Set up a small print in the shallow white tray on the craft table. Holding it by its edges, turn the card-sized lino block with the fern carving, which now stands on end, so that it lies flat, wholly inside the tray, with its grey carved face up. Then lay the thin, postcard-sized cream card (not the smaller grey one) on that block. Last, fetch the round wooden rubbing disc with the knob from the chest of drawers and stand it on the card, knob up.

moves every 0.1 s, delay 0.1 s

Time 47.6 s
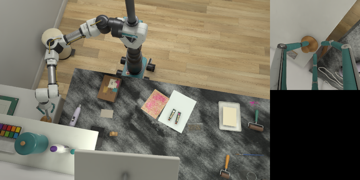C572 R324853313476593470596519481048t500469699i526515699m474515699e349786427

R489515485503500498500e514502470
R489510485502500499500
R488504486
R489501487
R490500487
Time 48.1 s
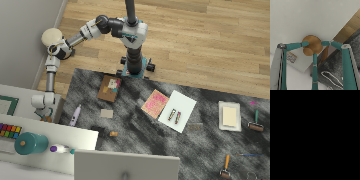C572 R319858307479594474597517482048t500469699i526515699m474515699e355787416

R491499488
R493498491
R496498495
R498498498
hold
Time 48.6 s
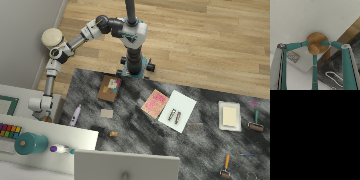C572 R314859302478594474597517482048t500469699i526515699m474515699e359787409

hold
hold
Rt500503500i498499500m502499500
Rt500508500i493496500m507496500
R502499501t500512500i490494500m510495500
Rt500511500i490494500m510495500
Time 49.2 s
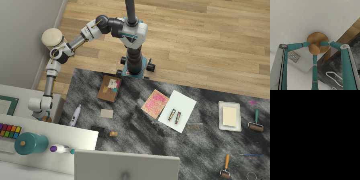C572 R314859301478594474597517481037t500475699i522513699m478512699e360787408

Rt500503499i496498499m504498499
Rt500505497i493496497m507495497
Rt500507497i491495496m510493496
R501499502
Rt500507499i493496498m509495497
